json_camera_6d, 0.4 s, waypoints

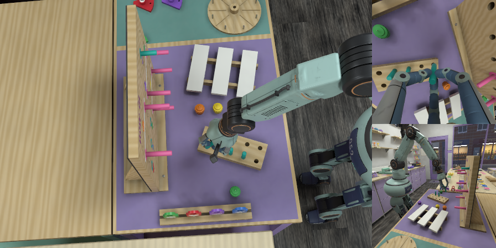R 81 59 1284, -24 33 91, -61 -79 12, 7, tips 0 -14 144, 9 5 143, -10 6 143. Base. Camera 1368, -6 -35 -94
{"arm": {"position": [0.081, 0.059, 1.284], "rotation": [-0.758, 0.523, -0.390, -0.606, -0.786, 0.121], "gripper": 0.007, "thumb": [0.000, -0.014, 0.144], "index": [0.009, 0.005, 0.143], "middle": [-0.010, 0.006, 0.143]}, "base": [0.000, 0.000, 0.000]}

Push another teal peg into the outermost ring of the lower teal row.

{"arm": {"position": [0.046, 0.080, 1.262], "rotation": [-0.539, 0.537, -0.649, -0.579, -0.795, -0.178], "gripper": 0.011, "thumb": [0.000, 0.006, 0.132], "index": [-0.016, -0.009, 0.124], "middle": [0.014, -0.009, 0.125]}, "base": [0.000, 0.000, 0.000]}
